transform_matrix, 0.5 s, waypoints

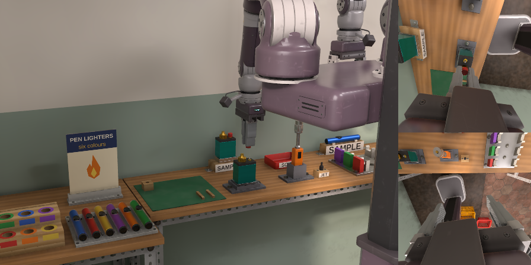R 293 -252 1126, 0 0 -100, 0 -100 0, 94. L 440 -17 949, 1 0 -100, -98 20 -1, 14. Base. Camera -730 900 1408, 81 -51 -28, -54 -84 0
right matrix: 1.000 0.000 -0.002 0.293 0.000 -1.000 0.000 -0.252 -0.002 0.000 -1.000 1.126; gripper: 0.094
left matrix: -0.200 -0.980 0.006 0.440 -0.980 0.200 0.004 -0.017 -0.005 -0.005 -1.000 0.949; gripper: 0.014
base: 0.000 0.000 0.000

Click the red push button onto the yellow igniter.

right matrix: 1.000 0.001 -0.001 0.294 0.001 -1.000 0.000 -0.252 -0.001 0.000 -1.000 1.126
left matrix: -0.172 -0.985 0.003 0.439 -0.985 0.172 -0.003 -0.022 0.002 -0.003 -1.000 0.940; gripper: 0.007
